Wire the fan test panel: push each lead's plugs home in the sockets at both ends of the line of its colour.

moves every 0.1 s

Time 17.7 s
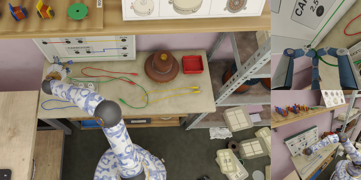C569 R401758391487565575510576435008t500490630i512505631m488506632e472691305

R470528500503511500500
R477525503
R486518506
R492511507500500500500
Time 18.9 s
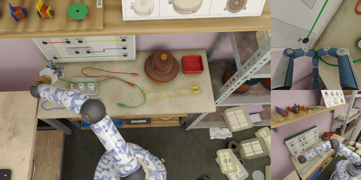C569 R388771394497563578502578437009t500489631i512505631m487506632e458703311

R501500515
R501499514
R500499511
R500500508
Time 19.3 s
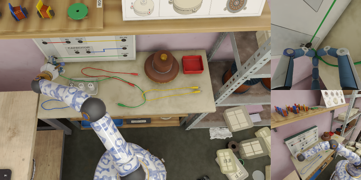C569 R389771400497563577502577437009t500489631i512505631m487506632e458706313

R500499505
R500499504
R500500503
R500500502
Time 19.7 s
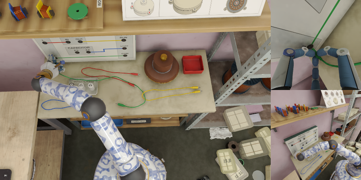C569 R388771401497563578502578437009t500489630i512505631m487506632e457707313

R500499502
R499498502i487500492m513497491
R499497502
R499497503t500504497i491496494m510496493
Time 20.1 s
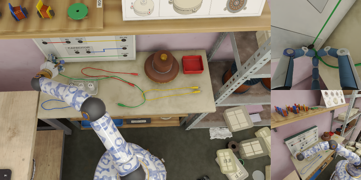C569 R388770402497563577502578437009t500489631i511507631m487506631e457708313

R500497503m510496494
R500497503i492494494
R500498505t500501500i491495494
R500500506
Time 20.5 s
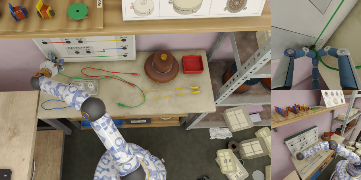C569 R388769403497563577502578437008t500491628i512506631m488506631e457708314

Rm510496494
Ri490496493
hold
hold
R500500500i489496493
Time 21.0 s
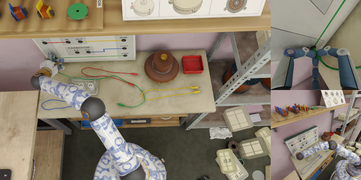C569 R388769403497563578502578437008t500491629i512506631m488506631e457709314

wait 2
Ri489497492m510497493
R500500500
hold
Rt500500501
hold
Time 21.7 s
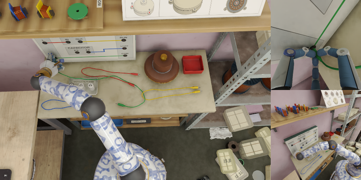C569 R388769403497563578502578437008t500490629i512506631m488505631e457708314

Ri492498494m507498495
Rt500501500i497499499m502499499
Rt500499500i501500500m499500500
Rt500498500i501501500m499501500
Rt500497500i502501500m498501500
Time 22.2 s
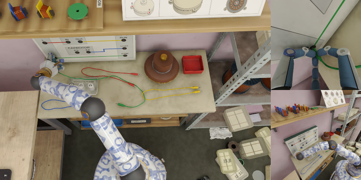C569 R388769403497563578502578437010t500490629i513506632m487506632e457708314

Ri501501500m499501500
R500500500501500500500i501501500
R501500498505500500500
R501500495510501500500
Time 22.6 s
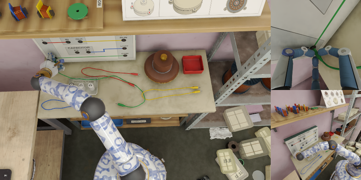C569 R388769403497561579502579439013t500488629i514507632m486506632e457708313

R500501493512501501500t500498501
R499502492512500501500t500498502m500501501
R500502493512500500500t500497502
R500502493512500500500i500501501
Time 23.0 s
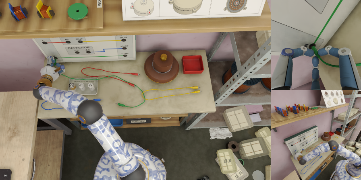C569 R388770401497548587501588452014t500486631i514507632m486507632e454706310

R500502495t500498501m500501500
hold
Rt500499501
hold
Rt500503501i497498500m503499500
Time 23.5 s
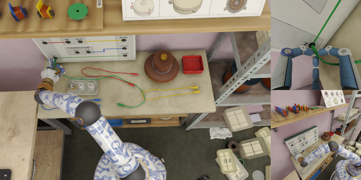C569 R388770399498541591501591459017t500484632i514508633m486508632e453706309

Rt500505500i495498500m504498500
Rt500505500i495498500m504498500
Rt500500499i499500500m500499500
Rt500502498i496497497m504498497
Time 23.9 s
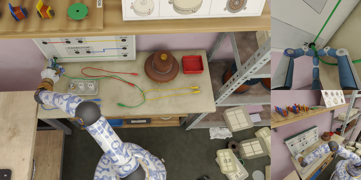C569 R388770399498541591501591459008t500488632i510506633m489506632e453706309

Rt500506496i491495493m508495494
Rt500511494i486492489m514492490
Rt500509495i488493491m511494492
R500500500m511494492
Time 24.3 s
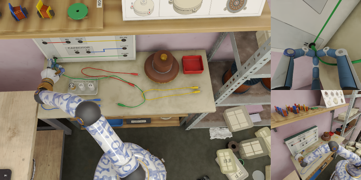C569 R388770399498541591501591459005t500489632i509505632m491505631e453706309

R500500503
R500500506t500508495i489494492m510494493
R500501508
R500501510t500508495i489493491m511494492
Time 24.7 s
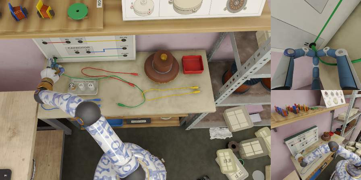C569 R388770400497541591501591459005t500490631i509506632m491505631e453706309

R501501512i489493492
R501501514
R501501516
R501502515t500508495i487491490m513492490
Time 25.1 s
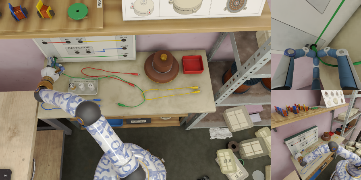C569 R388770402497541591502591459005t500491630i509507631m491506631e453707310

R501502514i486491490
R501502512501501500500t500509496
R501502506i485490490m514491490
R501502501
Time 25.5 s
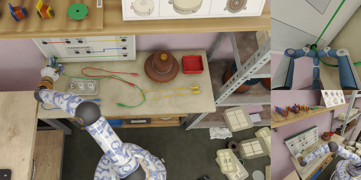C569 R388769402498540591501591460005t500491629i509507630m491507631e452707310

R501502501
hold
Rt500508495i487491490m513492490
Rt500507496i488492491m512493491
Ri489492492m511493492
Rt500506496i490493492m510494492
Rt500505497i490493493m509494493
R501501502t500501499i495496496m504497496
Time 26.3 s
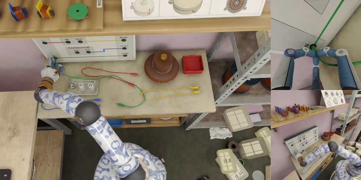C569 R388770401498540592501592460005t500490631i509506632m491506632e452707310

R501500498t500493501i504501499m496502499
R503493491t500489502i509505501m491505501
R507483484t500489502i510506501m490506501
R517469484499503500500m493504502
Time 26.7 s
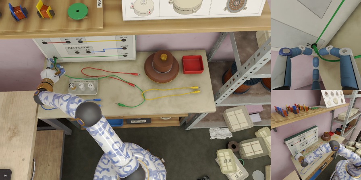C569 R389767398498540592501592460021t500481633i516509632m484509632e454703307

R526462489497507500500t500498500i503502501
R531466495495513500500
R532475499494517500500
R531483500493519500500
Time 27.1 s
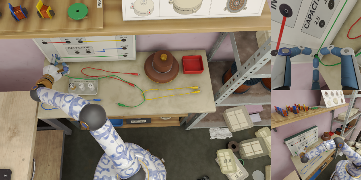C569 R403753394514546587492589454027t500479633i519511633m481511633e460695303

R531489499493519501500
R531492497494520502500
R531495497494520502500
R531498497494519502500
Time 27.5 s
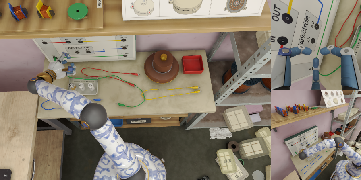C569 R416750393535555576477584450027t500479633i519511633m481511633e461695303

R532500497494519502500
R532501496494519503500
R532502496495519503500
R531502496495519503500
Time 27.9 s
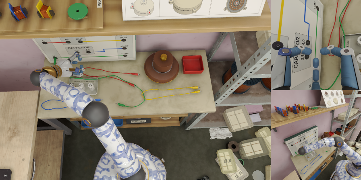C569 R430751390550562560460579453027t500479633i519511633m481511633e462696305

R528502496495518504500
R517502497497511503500
R506501499
R501499500
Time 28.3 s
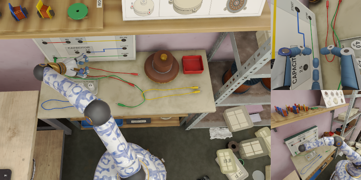C569 R436752389555566551451575456027t500479633i519511633m481511633e463696307

hold
R502500500
R511504502499505501500
R533512505496515503500e505504507
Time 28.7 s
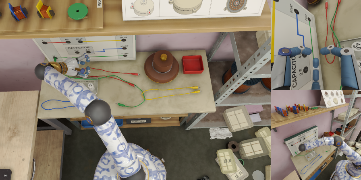C569 R437752389556566549450575457027t500479633i519511633m481511633e464697307

R560522507494527507500e511505511
R578526504493537511500e516505513
R583524500495542513500e519505514
R576518497497542513500e520505514
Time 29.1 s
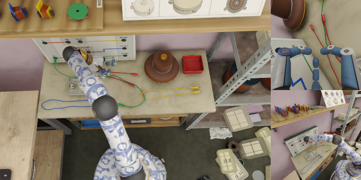C569 R471764389561579510422561488027t500479633i519511633m481511633e470698312

R560512497499535512500e518504511
R537506497500523508500e512503507
R517502498500511504500e505502504
hold
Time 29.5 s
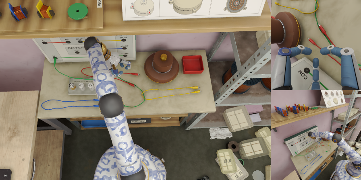C569 R484766388553585493416553511027t500479633i519511633m481511633e475700315

hold
hold
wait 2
R508501501
R517503501
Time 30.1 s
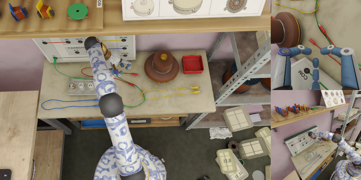C569 R485766388552585493416553511027t500479633i519511633m481511633e476699315

R525509501500501500500
R526516501
R522524500
R517527500
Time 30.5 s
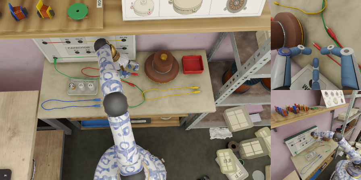C569 R495773388552585493416553512027t500479633i519511633m481511633e480699316

R510525500
R505520500
R502515499
R501510500
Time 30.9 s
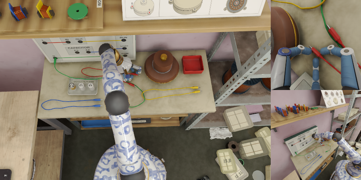C569 R498782388553585493416553512027t500479633i519511633m481510632e481701317

R501505500
Rm500502501
R501504500
Ri500502501
Ri500503501m500503501
hold
Rm500504502
Ri500504502
Rt500503500i498502502m502502502
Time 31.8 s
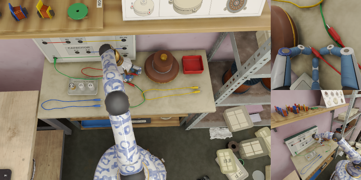C569 R498782388552585493416552512026t500479633i519509632m481509632e481700317

Rt500509500i493498501m507498501
Rt500504500i496499501m504500501
Rt500502498i496499498m504499498
Rt500501498i497499497m504499497
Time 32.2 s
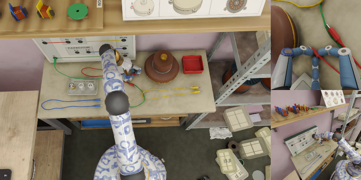C569 R498782388552585493416553512016t500484632i514507631m486506631e481701317

Rt500503499i496499498
hold
Rt500502500
hold
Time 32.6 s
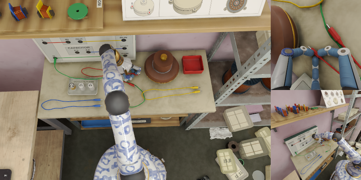C569 R498782388552585493416553512013t500485631i513506631m487506630e481701318

hold
R497490500
R493476499
R483463498t500502500i497499498m504499499
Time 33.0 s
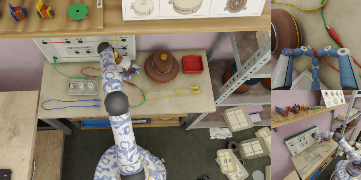C569 R496776388552585493416553512012t500487631i513506631m487506631e481700317

R472459497i496498498m505499499
R464461497t500503499i495498497m506498498
R461464496t500503499i493498497m506498497
R459467496i492497496m507497496
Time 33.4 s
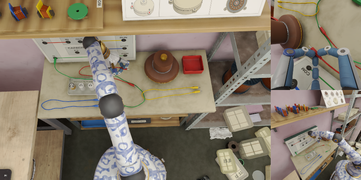C569 R481760387552585493416553512009t500489630i513506632m487505631e476698314

R456470497t500502499i492497495m508497495
R456473498500495498500i491497494m509497494
R459476498501489497500t500502499i490497493m510498493
R465480497502485497500m511498493
